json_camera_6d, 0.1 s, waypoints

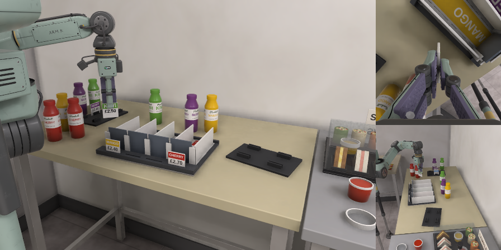R -255 -72 953, -1 94 35, 32 33 -89, 3. Base. Camera 1241, 1 -94 -34
{"arm": {"position": [-0.255, -0.072, 0.953], "rotation": [0.948, -0.103, 0.302, 0.319, 0.334, -0.887], "gripper": 0.003}, "base": [0.000, 0.000, 0.000]}

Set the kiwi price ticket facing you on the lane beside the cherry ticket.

{"arm": {"position": [-0.174, -0.054, 0.860], "rotation": [0.999, 0.016, -0.040, -0.043, 0.342, -0.939], "gripper": 0.000}, "base": [0.000, 0.000, 0.000]}
